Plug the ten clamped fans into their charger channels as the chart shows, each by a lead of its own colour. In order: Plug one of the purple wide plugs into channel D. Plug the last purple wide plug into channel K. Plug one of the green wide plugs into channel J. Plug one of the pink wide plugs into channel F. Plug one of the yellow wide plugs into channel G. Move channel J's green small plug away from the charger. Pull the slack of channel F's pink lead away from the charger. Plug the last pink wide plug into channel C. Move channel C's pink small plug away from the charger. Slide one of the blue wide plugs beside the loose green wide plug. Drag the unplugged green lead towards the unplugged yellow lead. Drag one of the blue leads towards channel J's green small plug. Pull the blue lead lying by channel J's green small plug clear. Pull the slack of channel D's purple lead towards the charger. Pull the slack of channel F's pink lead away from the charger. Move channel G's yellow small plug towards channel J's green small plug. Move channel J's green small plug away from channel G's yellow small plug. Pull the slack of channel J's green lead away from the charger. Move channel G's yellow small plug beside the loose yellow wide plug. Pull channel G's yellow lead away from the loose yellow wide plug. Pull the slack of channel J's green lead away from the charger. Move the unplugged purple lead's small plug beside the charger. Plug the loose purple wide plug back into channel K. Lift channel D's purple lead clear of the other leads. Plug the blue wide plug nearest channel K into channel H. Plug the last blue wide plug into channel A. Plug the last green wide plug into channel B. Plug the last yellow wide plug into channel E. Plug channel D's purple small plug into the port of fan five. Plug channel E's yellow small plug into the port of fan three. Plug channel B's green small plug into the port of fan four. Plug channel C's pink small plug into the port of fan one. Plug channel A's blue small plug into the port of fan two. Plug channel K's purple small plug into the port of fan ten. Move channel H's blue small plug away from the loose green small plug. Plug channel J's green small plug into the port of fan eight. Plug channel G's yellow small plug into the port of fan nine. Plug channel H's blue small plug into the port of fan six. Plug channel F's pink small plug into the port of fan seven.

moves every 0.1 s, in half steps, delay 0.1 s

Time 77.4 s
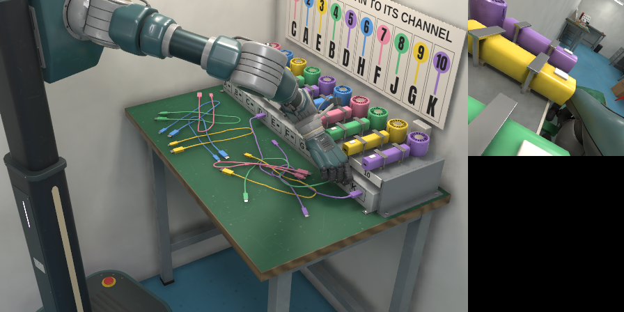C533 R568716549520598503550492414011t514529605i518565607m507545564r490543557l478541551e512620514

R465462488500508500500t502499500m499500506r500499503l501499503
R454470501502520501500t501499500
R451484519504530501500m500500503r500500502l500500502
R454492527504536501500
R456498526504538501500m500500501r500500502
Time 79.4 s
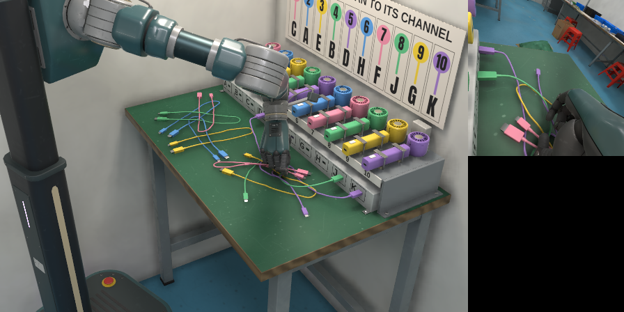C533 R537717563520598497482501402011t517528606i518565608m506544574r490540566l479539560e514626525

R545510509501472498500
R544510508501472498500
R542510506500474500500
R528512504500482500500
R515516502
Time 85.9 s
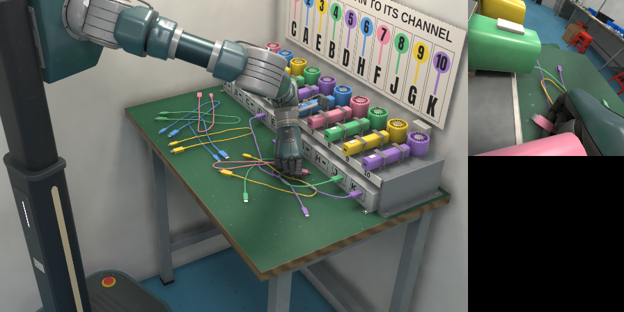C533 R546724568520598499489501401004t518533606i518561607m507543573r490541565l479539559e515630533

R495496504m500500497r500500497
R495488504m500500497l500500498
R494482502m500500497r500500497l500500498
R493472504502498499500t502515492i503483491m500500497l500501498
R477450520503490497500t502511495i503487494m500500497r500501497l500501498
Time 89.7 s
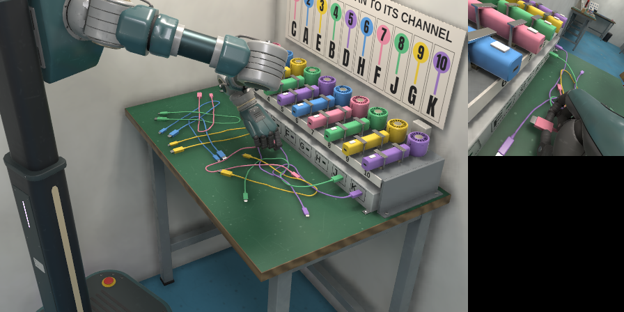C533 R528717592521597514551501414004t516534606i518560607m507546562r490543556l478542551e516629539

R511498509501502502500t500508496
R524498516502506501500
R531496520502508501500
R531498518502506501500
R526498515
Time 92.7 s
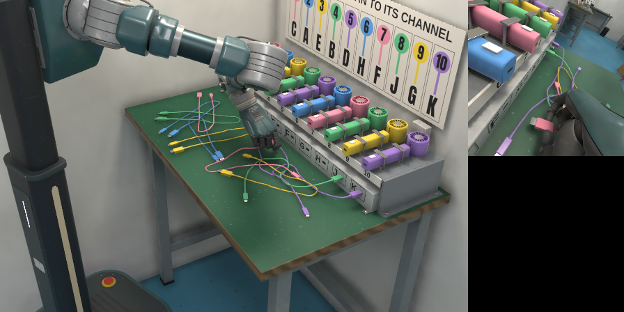C533 R527716591521597515547503412003t515535605i519560608m507546561r490544555l478542550e515629538

hold
R498498501
hold
Rt501508496m500500501r500499500
hold
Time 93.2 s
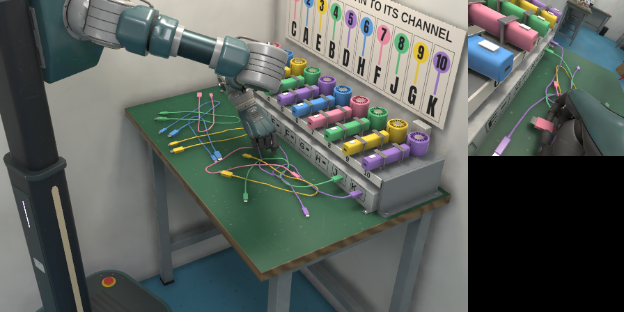C533 R526717591521597514547503412003t516534605i518559608m507545562r490544555l478542550e515629538

R501498502
R515498508499502498500
R531498518498504499500
R539498524498504499500
R539496524497504497500
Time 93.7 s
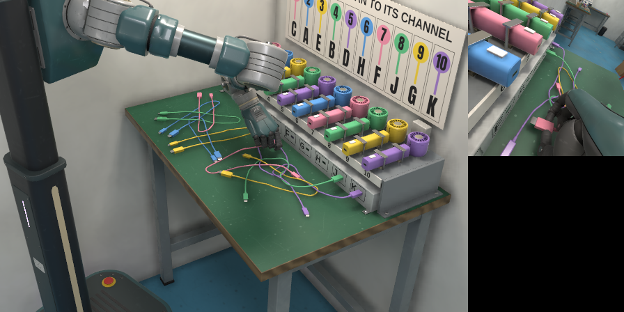C533 R529716593521597513545502411003t515534605i518560608m507545563r490543555l478542550e515630540

R529496519
R519496513
R510498505
R506498505500500500500
hold
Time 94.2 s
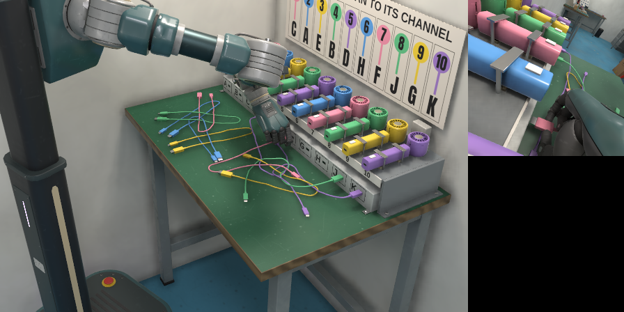C533 R537716597523597512544500410003t515534605i518560608m507545563r490543555l478542550e515630544

R501498504
R501500502
R503498503
R503498503t501509496i502489494
R503498503t502511495i503487493
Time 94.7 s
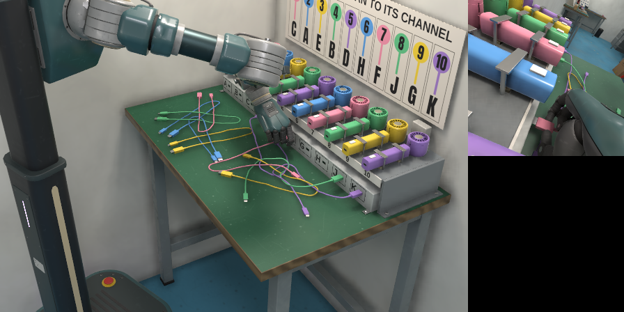C533 R537716597523597511544500410003t515534605i518560608m507545563r490543555l478542550e515630545

Rt503513494i503486491
Rt503515493i502484490
Rt504516491i501483489
Rt504518490i501482488
hold
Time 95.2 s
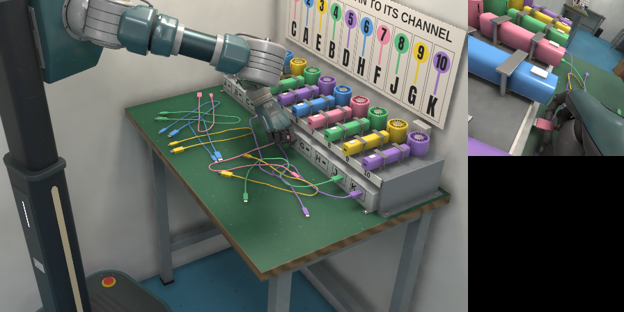C533 R538716597523597511543500410002t514536605i521559607m507545563r490543555l478542550e515630545

R499498504i503481488
hold
R498496507
R496496507502500501500
R497496509507500502500
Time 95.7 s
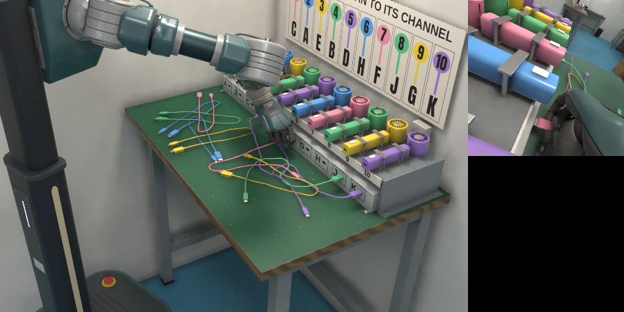C533 R538716597523597511543500410001t513536605i519560607m507545563r490543555l478542550e515630545

R498496509509498503500
R500496506502498501500
R502498508495498497500
R503498511490498495500
R502496514490498495500
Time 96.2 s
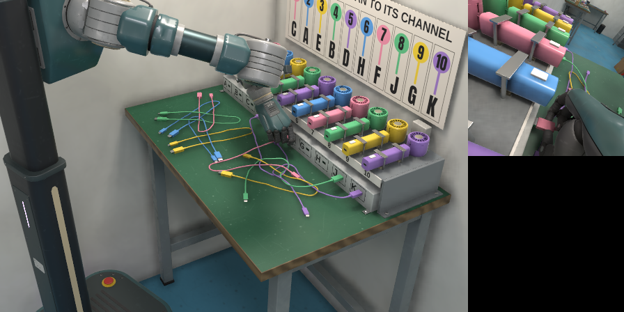C533 R538716598522597513543503410001t513536605i519560607m507545563r490543555l478542550e515630544

R506496513499500498500
R507496510507500502500
R508496512512498505500
R507498515509498503500
R508498514504498501500t506516492i504480487
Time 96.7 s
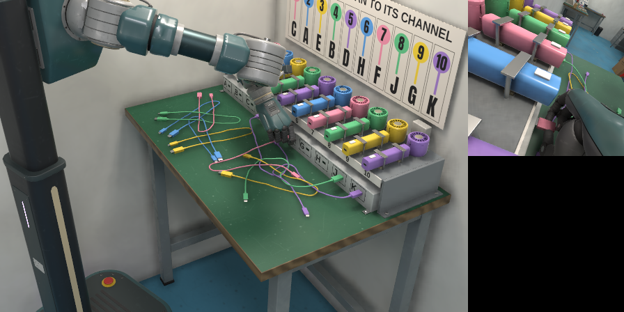C533 R538716598522597513543502410001t513536604i518560608m507545563r490543555l478542550e515630545

R510496514497498497500
R513496515495498497500
R512498517t507517490i504481488
R508498514
R505498509
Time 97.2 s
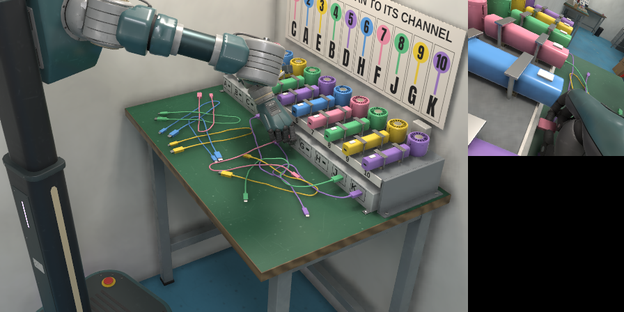C533 R539716599522597512543501410001t512536604i518560608m507545563r490543555l478542550e515630546

hold
hold
Rt505513494i503485492
Rt502505498i501494498
Rt500499500i500499500
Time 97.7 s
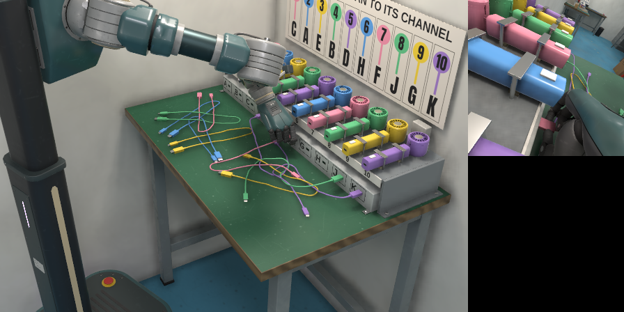C533 R540716599522597512543501410001t513536604i518560608m507545563r490543555l478542550e515630546

Rt500498500i500500499
Rt500498500i500500499
Rt500497500i500501499
Rt500496500i500502499
Rt500497500
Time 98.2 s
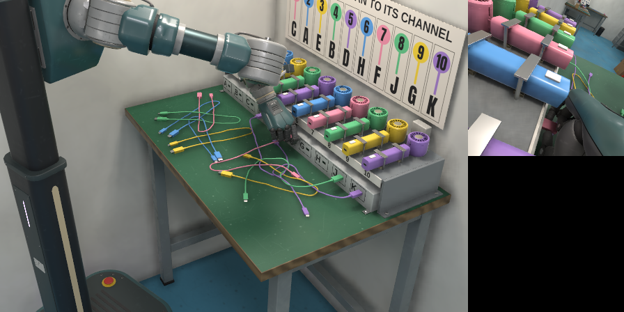C533 R540716600522597513544502410007t513533605i517564608m507545563r490543555l478542550e515630546

hold
hold
R495496497
R489482493
R481470485
R465464475500494500500r500500501
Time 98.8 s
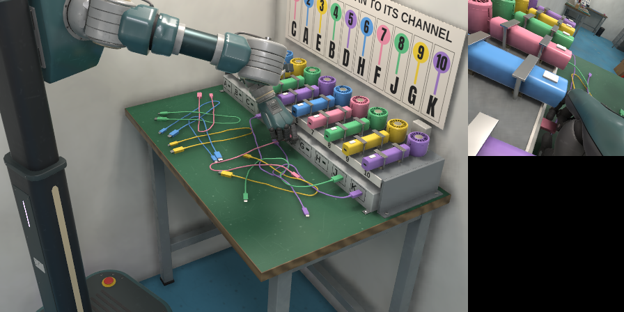C533 R540715599522597512544502410010t513530605i518566608m507545563r490543555l478542550e516629545

R451468469499486502500t502499501m500499505r500499502l500499501
R443474463497478503500t503499501m500499506r500498506l501498505
R438480460497474503500t503498501m500500507r500499504l500499504e501478454
R436484461497472503500t502499501m500500506r500499506l501499506
R439486464497472503500m500500505r500499505
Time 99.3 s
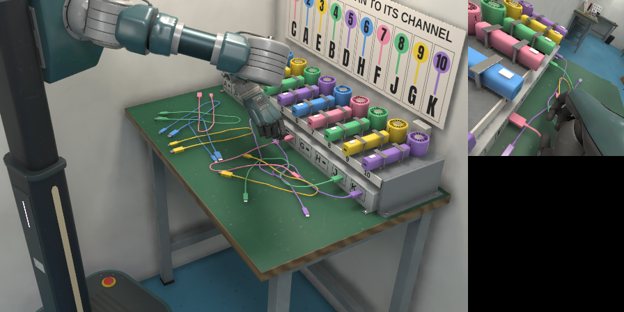C533 R528708591519597514556501417010t516529606i518565607m507544569r490541560l478540554e516625535

R460490477497482503500r500499505l501499504
Rt501500500r500500502l500500502
Rr500500501l500500501
R498500501500500500500
hold
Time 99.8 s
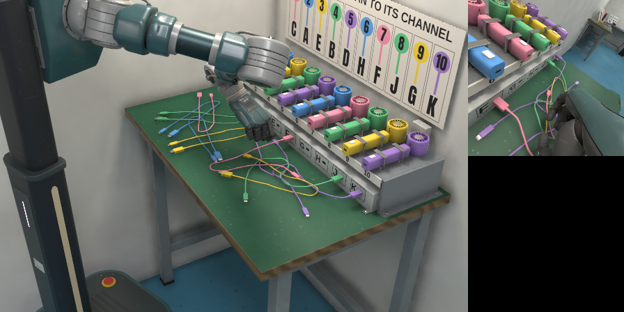C533 R520706586515598514566501425011t517529606i518565607m507544574r490540566l479539559e516623529

B499499500
B490497501
B476493502
Rm500500501 B464489502
B462488502
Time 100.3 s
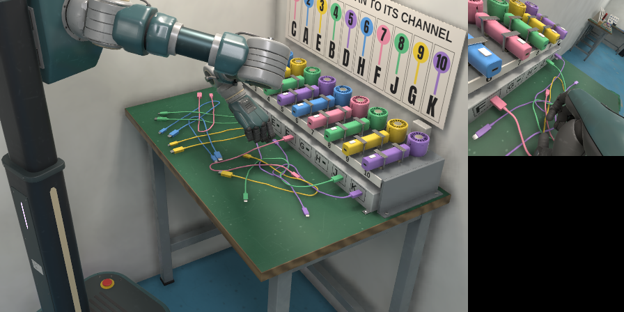C533 R518706584515598514566501425011t517529606i518565607m507544574r490540566l479539559e514623526

B471491501
hold
hold
hold
hold
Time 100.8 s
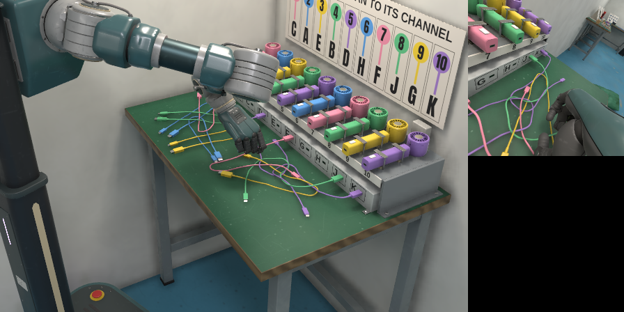C533 R513705571515598515567501425011t517529606i518565607m507544574r490540566l479539559e510623515

hold
hold
hold
hold
hold
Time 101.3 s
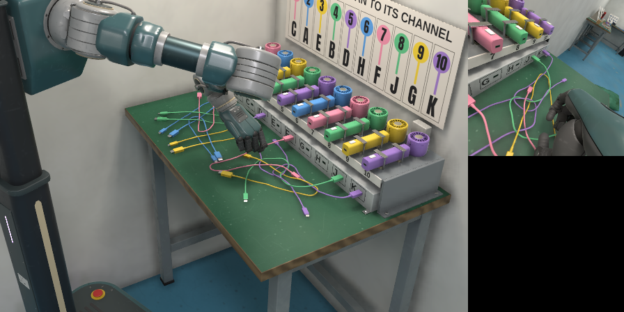C533 R513706572515598515567501425011t517529606i518565607m507544574r490540566l479539559e510623515

hold
R498498499
R498496499e500506494
Re500510492
Re501516489
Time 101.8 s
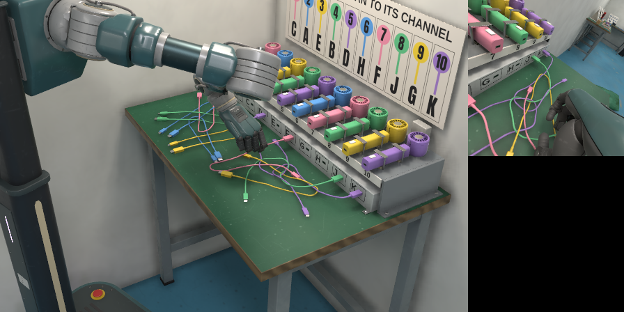C533 R513706573515598515567501425011t517529606i518565607m507544574r490540566l479539559e510623515

Re500518487
Re500522487
Re500522487
Re500526487
Re500528485
